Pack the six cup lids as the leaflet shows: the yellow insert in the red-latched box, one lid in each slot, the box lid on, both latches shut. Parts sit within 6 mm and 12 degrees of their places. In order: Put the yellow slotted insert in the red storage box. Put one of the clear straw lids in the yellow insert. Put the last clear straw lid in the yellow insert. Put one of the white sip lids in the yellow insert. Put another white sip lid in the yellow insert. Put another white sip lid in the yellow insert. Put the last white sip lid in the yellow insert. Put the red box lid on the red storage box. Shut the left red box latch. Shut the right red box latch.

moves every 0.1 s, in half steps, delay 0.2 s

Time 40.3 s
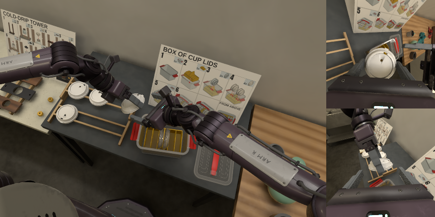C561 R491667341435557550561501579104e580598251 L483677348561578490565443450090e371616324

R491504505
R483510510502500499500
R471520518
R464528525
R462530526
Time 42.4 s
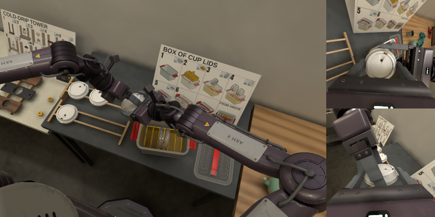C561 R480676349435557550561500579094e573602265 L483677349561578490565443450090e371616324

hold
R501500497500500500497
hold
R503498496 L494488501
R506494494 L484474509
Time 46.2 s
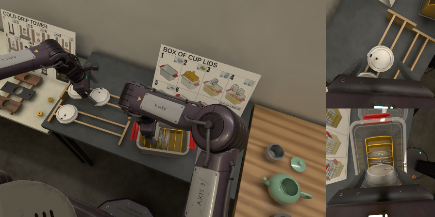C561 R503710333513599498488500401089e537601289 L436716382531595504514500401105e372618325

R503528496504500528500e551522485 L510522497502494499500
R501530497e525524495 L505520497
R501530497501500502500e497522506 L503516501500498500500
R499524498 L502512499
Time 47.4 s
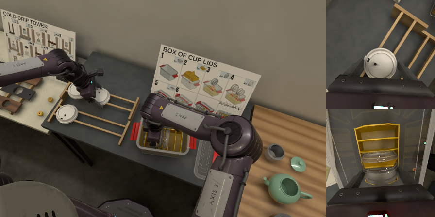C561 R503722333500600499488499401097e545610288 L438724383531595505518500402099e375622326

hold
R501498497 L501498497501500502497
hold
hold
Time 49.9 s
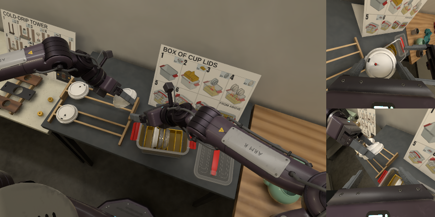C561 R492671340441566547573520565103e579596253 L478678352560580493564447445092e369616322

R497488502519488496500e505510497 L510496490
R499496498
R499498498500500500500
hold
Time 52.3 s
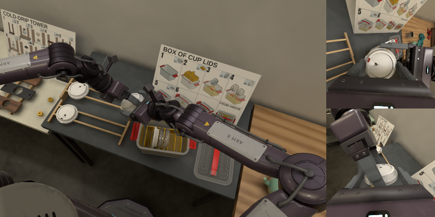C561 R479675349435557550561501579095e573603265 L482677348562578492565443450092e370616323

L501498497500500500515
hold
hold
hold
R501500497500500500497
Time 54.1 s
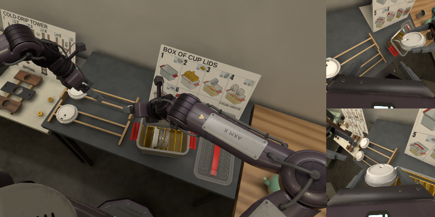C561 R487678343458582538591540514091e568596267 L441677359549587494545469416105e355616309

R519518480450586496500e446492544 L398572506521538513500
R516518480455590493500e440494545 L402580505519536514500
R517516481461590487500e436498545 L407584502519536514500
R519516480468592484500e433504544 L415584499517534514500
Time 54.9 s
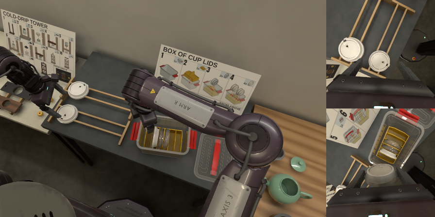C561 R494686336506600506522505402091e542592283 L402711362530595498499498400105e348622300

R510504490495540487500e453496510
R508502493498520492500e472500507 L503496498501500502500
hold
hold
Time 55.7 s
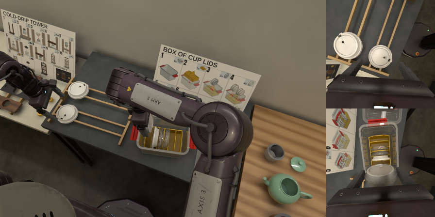C561 R496689334518598498488500401091e531590286 L399714362529596499496500400105e348623299

R503570496500500496500 L506516499500498500500
R501568497500500496500 L506522499500496500500
R501558497500500500500 L508528498500496500500
R501546497503500514500 L509528495500496500500
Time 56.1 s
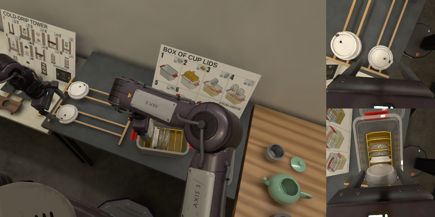C561 R496703334520598497488499401091e529598290 L400718362529596499498500400105e348623301

R501536497505500529500e562522493 L509526495
R503530496505502534500e568520487 L511524496503498501500
R503530496504502528500 L510522497
R500530496 L505518497
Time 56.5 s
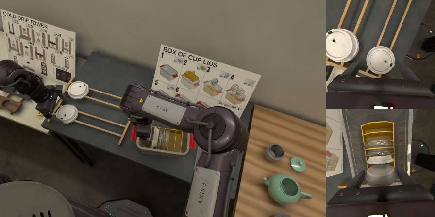C561 R496712334503600499487500401091e540604289 L402724362529596500500500400105e350623303

R501530497501498502500 L502516499
R499524498 L502512499
R499518498501500497500 L503510498
R503516496 L505506497
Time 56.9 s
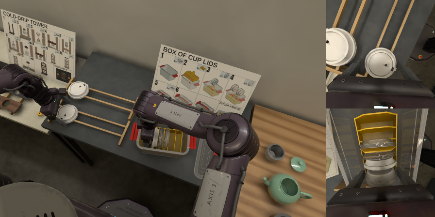C561 R496719334498600500488500401091e542608289 L403728362529596500500500400105e351624304

R503514496499500498506 L503502496500500500497
hold
R501502497 L501498497
hold
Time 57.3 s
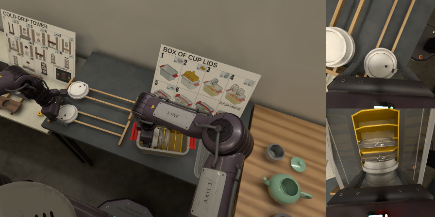C561 R496722334499600499488499401091e541610290 L404730362529596500500500400105e351624305

L502498499500500500497
hold
R501498497 L501496497500500500497
hold
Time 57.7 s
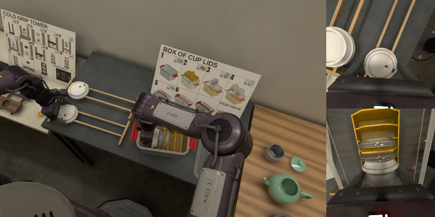C561 R496722334499600499488499401097e541610290 L404730362529596500500500400096e351624305

L501498497500500500497
hold
R501496497 L503496496
R501486497 L501486497500500500497
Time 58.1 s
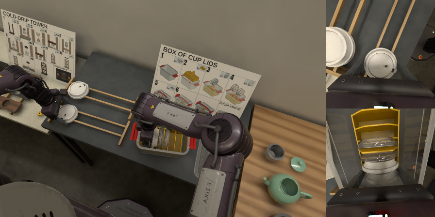C561 R496722334499600499488499401097e541610290 L404729362529596500500500400094e351624305

R501468497 L501470497
R502440499503496501500 L504446495500498500500
R502418499504488503500e513446482 L509426495499494498500
R500412500509466509500e523438471 L524414494494484494500
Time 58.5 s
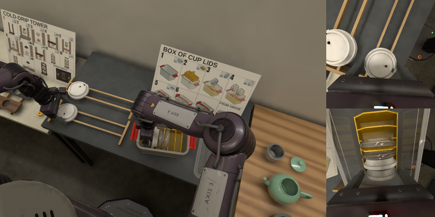C561 R496715334499600500489500401097e543606288 L404723362530596500501500400092e350624303

R497418502517442514503 L541408491488476491500
R496432505525424516500 L561406486482468489497
R497448506532412516506 L577410487479462487500
R495458507537408514500e546472456 L590420484478462485500e513480520
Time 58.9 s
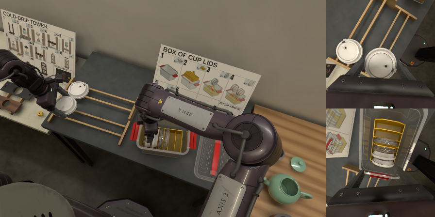C561 R495697335488599510528513405097e551593280 L412703360536593498518491402092e348622300

R493462508544408510507e540476457 L597430480479464487500
R492460507550410507500e540482457 L601438480479466487500
R494456506552414503500e549500457 L606450477477466488500
R495454507556416498500e552514457 L611458477477468488500
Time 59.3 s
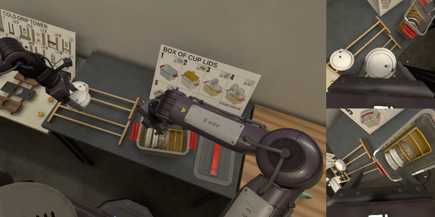C561 R494688337468591526579541454104e561588269 L433688357546588495543473414091e351618305

R495454507562418495500e554526458 L614464478478470489500
R495452507567422492500e550528458 L616470479478472489500
R494450506570428490500e547530458 L616476479481474490500
R496450505571434488500e540530461 L609484478482478492500
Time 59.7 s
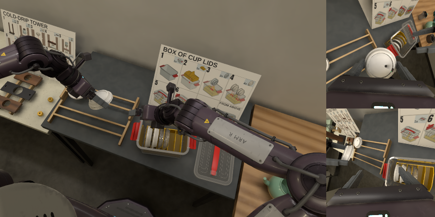C561 R492678339449577540586542529104e572592259 L458680353555583492558455432091e359615314

R496452505568442487500e534534467 L600486478482480492500
R497462504553458489500e522526478 L575490483487484493500
R498476501536474491500 L548494492493490495500
R497488499519486496500 L520496495496494497500
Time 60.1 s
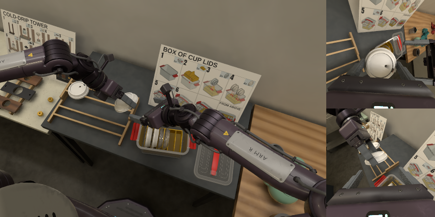C561 R492667341436559549564505577104e580597252 L481677349561579490565444448091e370614323

hold
R499498498500500500500 L499498498
hold
R497498499
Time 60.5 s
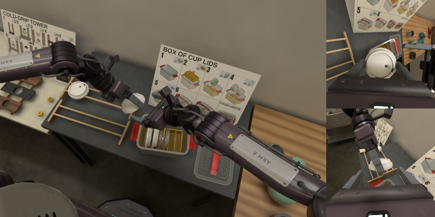C561 R491667341435557550561500579104e581598251 L483677348561578490565443450091e371614324

R490504503
R483512510
R472520520
R465526527
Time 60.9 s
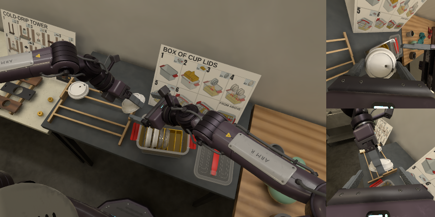C561 R489668342435557550561501579104e579599253 L483677348561578490565443450091e371614324

R462528526
R468522520
R479514512
R490508506500500500497
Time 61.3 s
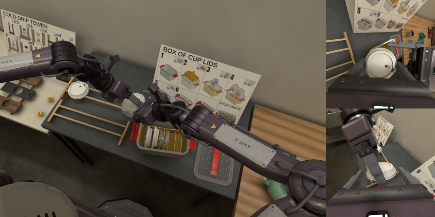C561 R481674348435557549561501579104e574602263 L483677349561578490565443450091e371614324

hold
R501500497
R501500497502500499497
hold
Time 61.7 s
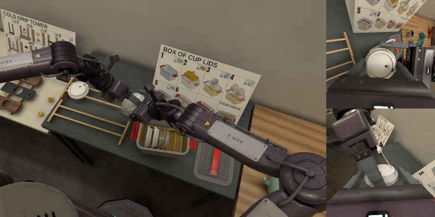C561 R480675350435558549561501580101e573602265 L483677348561578490565443450091e371614324

R501498497500500500497
hold
R501498497500500500497
hold
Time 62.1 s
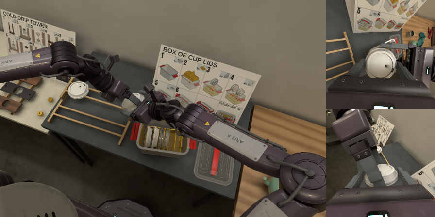C561 R480675350435558549561500580094e573602265 L483677348561578490565443450091e371614324

hold
R501498497500500500497 L501498497500500500517
hold
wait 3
R501498497500500500497
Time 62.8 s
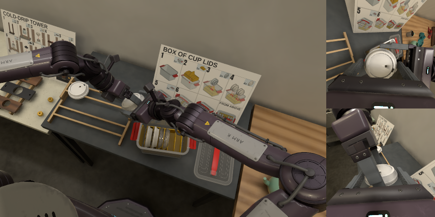C561 R480675350435558549561500580092e573602265 L483677349561578490565443450108e371614324

L499498498
R502498495 L492486502
R507496492 L483472510502502499500
R517490486494506501500 L463464523505506502500
R529488482483514503497 L440464536509512504500
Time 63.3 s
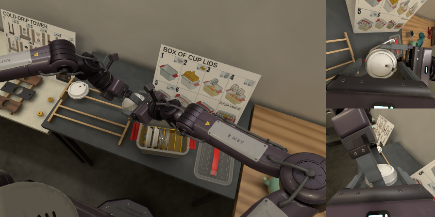C561 R481675349435558549561501579091e573602265 L480673351561578490564443449108e370614323

R538496479464530506500e505480481 L421478547517520506500
R548506475447546507500 L404500554523528508497
R552514478436558508500 L397518558526532510500
R553518480433568508500 L395530559527534512500
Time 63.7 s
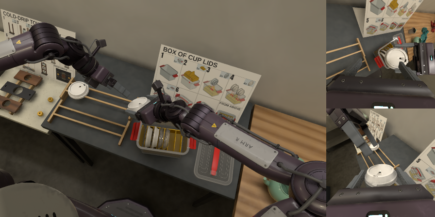C561 R489675345443568546576522561090e575598260 L464670360557582491558452434108e365612318

R556520478434576505500 L397540558527536512500
R555518476438580500500e478480519 L400548554525536511500e503494501
R555518476445582496500e472480525 L403556552525538511500
R555518476451586495500e472486527 L406562548525538511500
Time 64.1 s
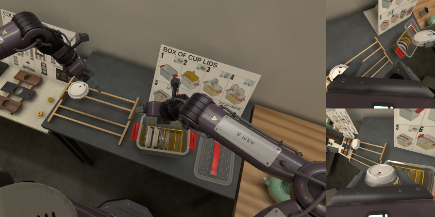C561 R501679340463586534591541495090e573595261 L441678373548587493540471413105e363611316

R555518476457590492500e471492530 L410570544523536512500
R555516476461592487500e467496535 L414574543521536513500
R557516475466592485500e463498537 L421576539518536513500
R557516475471592482500e461500538 L430574535518532511500
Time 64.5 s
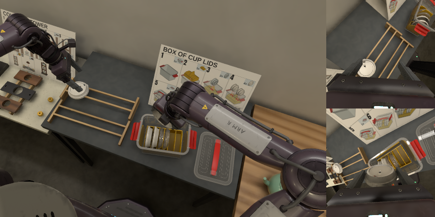C561 R513683336487597520565523428090e567593266 L420694384539592496515490402105e364612318

R554514474478590478500e457496538 L449558524514524508500
R548512475485584477500e451486535 L467536511508516507500
R536508482491562480500e453482526 L486516503505508504500
R524504486495540487500e462486519
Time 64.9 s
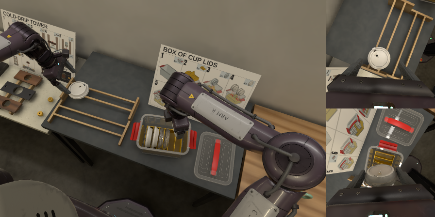C561 R525686331511599503506502400090e559591273 L408707390533594498496499400105e368614321

R514500492496520493500e476492511
hold
hold
hold
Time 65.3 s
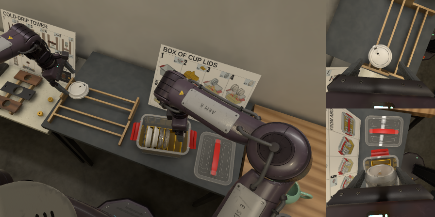C561 R528687330517598497487499401090e555588275 L408708391532595498495500400105e368615322

hold
hold
R502500495 L503496496
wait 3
R500518496 L501502497
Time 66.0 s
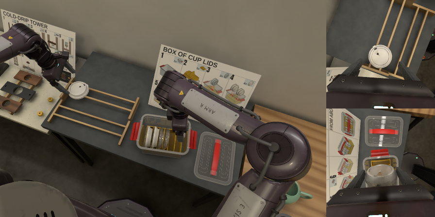C561 R528687330517598497487499401090e555588275 L408708391532595498495500400105e368615322

R500540496502500499500 L503506496502502499500
R501558497501500497500 L505512497
R501568497501500493500 L508516498500504500500
R501566497 L510522497500506500500
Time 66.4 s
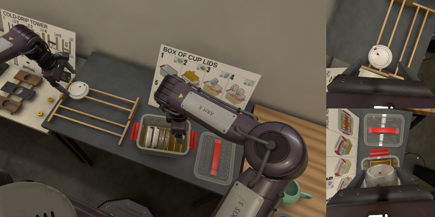C561 R528695329518598497487500401090e554593277 L408709391532595499494500400105e368615322

R499558498501500502500e492532518 L511526499500506500500
R501546497503500517500 L510528497501506502500
R501538497505500529500 L511526496
R503532496506500531500 L511524496500502500500
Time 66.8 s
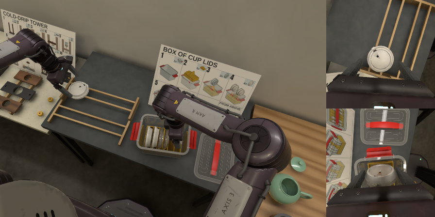C561 R527708330516599498487500401090e555600280 L410716391532595497490500401105e371617324

R503530496504500528500 L510520497500502500500
R501530497 L505518497
R502530499501500502500 L504516495
R499524498 L503514496
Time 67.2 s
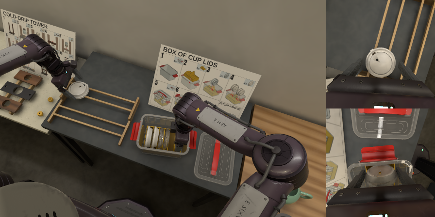C561 R528717329497600500487500401090e564606275 L412721391531595496488500401105e374620326

R501516497501500497500 L503508498
R501516497501500497500e494524510 L505504497
R501514497501500497507e496528509 L504502495500500500497
R502508495 L503500496500500500496
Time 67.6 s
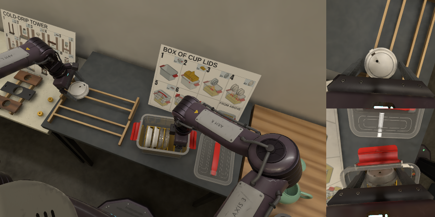C561 R528721330499600500487500401090e564610277 L413724391532595496488500401105e374621326

hold
hold
hold
L501496497502500499497
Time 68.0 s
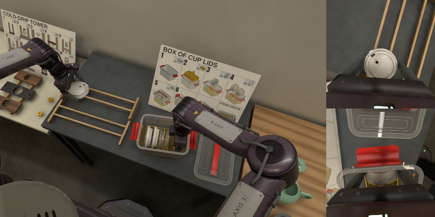C561 R528722329500600500487500401097e564612277 L413724391532595496488500401101e375621326

hold
L501498497500500500497
L501498497
L500498496501500502497
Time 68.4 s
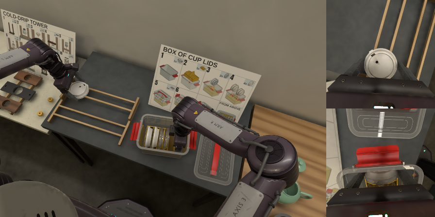C561 R528722329500600500487500401097e564611277 L413724391532595496488500401095e374621326

hold
L501498497500500500500
R501498497 L501496497
R501486497 L501486497
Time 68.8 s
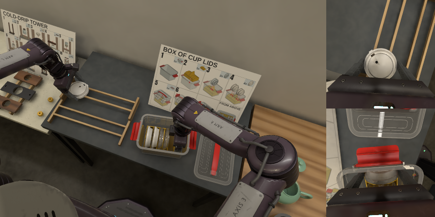C561 R528722329500600500487500401097e564611277 L413724391532595497488500401094e374621326

R501468497 L503472496500498500497
R499440498501496502500 L510448490496492497500
R497418499504486503500 L519428485493484495500
R491412500509466509500 L536416478489474492500
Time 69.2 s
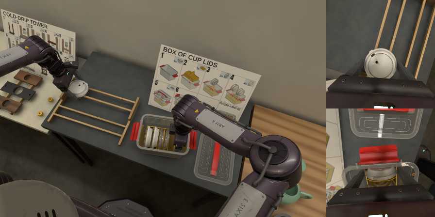C561 R527712330499600501490501401097e565608275 L414716390533594496493499400093e372619325

R483418503517444514503e520454461 L551412469485466490500
R474434507525424516500e522462458 L564416462481460490500
R466448510531410515506e526480460 L571422456480458488500
R461458513537408514500e525488463 L580432451479460487500
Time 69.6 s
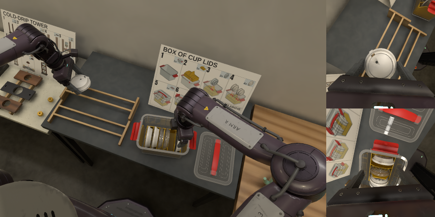C561 R523697331488599511528514405097e570598266 L424699384540591496516488402092e366615320

R457462513543408511507 L585440448477462488500
R454460512549410505500 L588450444476464490500
R454456512554412502500 L589458441478466489500
R452454513559416499500e513498474 L592464439480468488500
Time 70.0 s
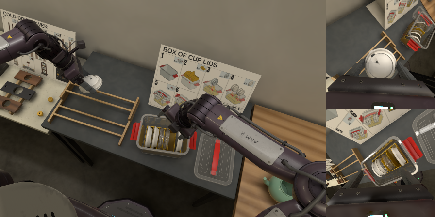C561 R514688334468591526579541454105e576595258 L442686373549587494542471414092e363615317

R450452514562420495500 L594468438479470491500e510500510
R450452512566424491500e517518481 L594474438479472491500e518498515
R450450512569428489500e519526485 L594480438479474491500e521502518
R450450512571432488500e511516491 L590486440482476492500e527506519
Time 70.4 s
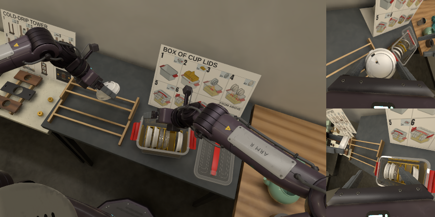C561 R503678337450577540587541529105e579596252 L463679361557582493557455432092e364615318

R451452511568440487500e503506498 L583488447484478493500e528504521
R463462507553458489500 L560492460487484493500
R475474505536474494500 L535494473491490496500
R487486501517488497500 L515496485
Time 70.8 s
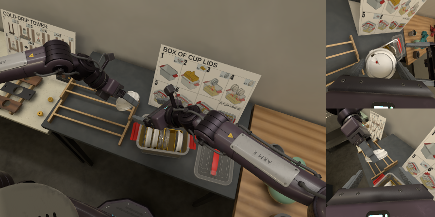C561 R493668340437560549565507575105e580597251 L481677350562578493565444448092e369616322

hold
L501500497
R501500497500500500500
hold
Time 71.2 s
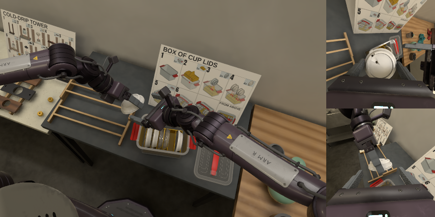C561 R491667341435557550561500579105e581598251 L483677348563578493565443450092e370616323

hold
L499498498
hold
L498498501
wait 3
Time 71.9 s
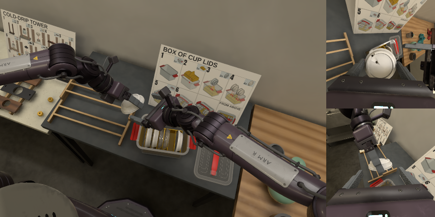C561 R491667341435557550561500579105e581598251 L482677348563578493565443450092e370616323

R491504505
R481512511
R471522521
R462528526
